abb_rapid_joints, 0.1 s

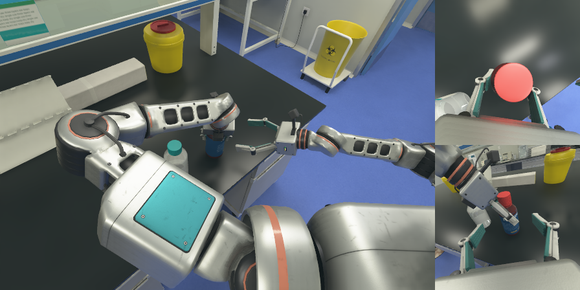R joints 78 8 -83 101 -157 42 29, 541 256 159, 35 87 -35, 93 -37 0, 120. L joints -49 119 50 123 -127 71 46, 581 354 95, 43 1 -90, 2 -100 -1, 69. Torso joints 215. Camera -15 385 769, 64 -4 -77, 2 -100 7
T_ROB_R: MoveAbsJ [78.5,7.8,-82.7,101.0,-156.8,41.6,29.2], vmax, fine, tool0;
T_ROB_R: g_MoveTo 119.6;
T_ROB_L: MoveAbsJ [-48.6,118.7,49.7,122.6,-126.8,71.2,45.9], vmax, fine, tool0;
T_ROB_L: g_MoveTo 68.9;
Set_torso [214.9];

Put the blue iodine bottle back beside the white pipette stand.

T_ROB_R: MoveAbsJ [78.4,7.8,-82.7,101.0,-156.8,41.6,29.3], vmax, fine, tool0;
T_ROB_L: MoveAbsJ [-45.8,116.8,49.3,122.0,-124.6,72.7,42.0], vmax, fine, tool0;
T_ROB_L: g_MoveTo 59.4;
